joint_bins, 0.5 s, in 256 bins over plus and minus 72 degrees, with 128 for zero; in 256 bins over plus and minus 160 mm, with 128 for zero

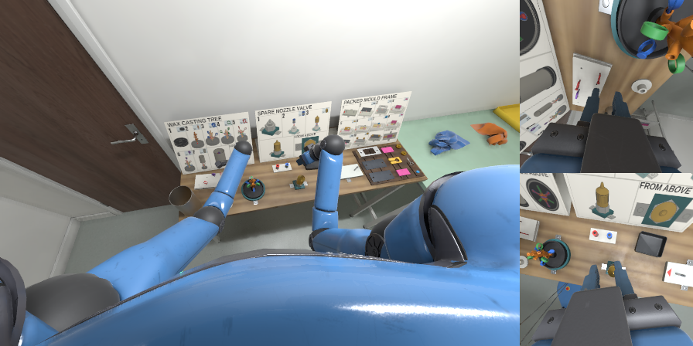R joints 16 6 119 15 -104 -30, 512 -283 217, 39 15 -91, 35 -94 0, 30. L joints -27 29 64 -20 -103 -63, 548 63 98, -2 37 -93, -100 -4 0, 27. Torso joints 815. Base. Camera 99 -13 875, 50 -9 -86, -17 -99 0

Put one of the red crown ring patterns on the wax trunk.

128 128 127 128 128 128 80 128 134 106 118 141 124 72 128 128 128 128
